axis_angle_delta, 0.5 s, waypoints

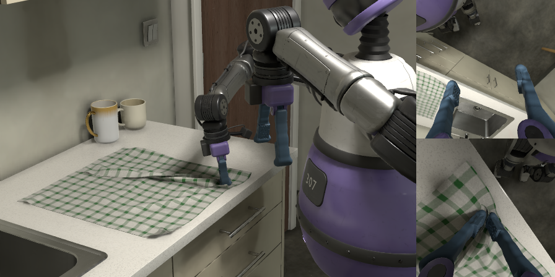R 282 -331 17, -15 2 -99, 14 99 0, 2. L 340 232 328, 0 0 -100, 0 100 0, 100. Camera 699 1293 763, -21 -91 -35, -97 23 -2

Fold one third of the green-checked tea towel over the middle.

right position: 0.9 1.1 2.8; rotation: 0.00 0.47 -0.88 2.4; gripper: 0.2
left position: 0.0 -0.1 0.0
